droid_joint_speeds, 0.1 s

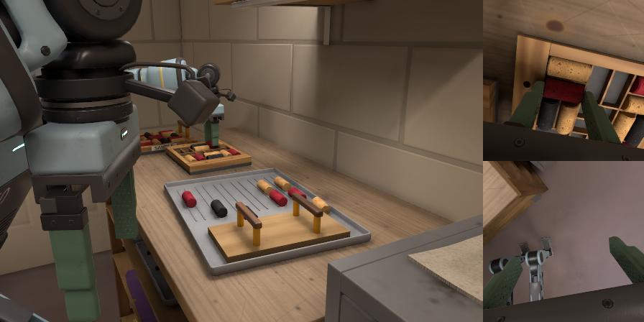R joints 145 73 -81 119 -70 111 -130, 403 -364 192, 0 0 -100, 0 -100 0, 110. L joints 131 87 -92 89 -90 94 -153, 441 602 46, 0 0 -100, 42 -91 0, 48. Torso joints 277. Base. Camera 510 -666 369, 2 95 -30, 100 -3 -2

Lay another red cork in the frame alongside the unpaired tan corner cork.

[0.00, 0.00, 0.00, 0.00, 0.00, 0.00, 0.00, 0.00, -0.01, 0.00, -0.01, 0.00, 0.00, -0.02, 0.00, 0.60, 0.000, 0.000, 0.000, 0.00]
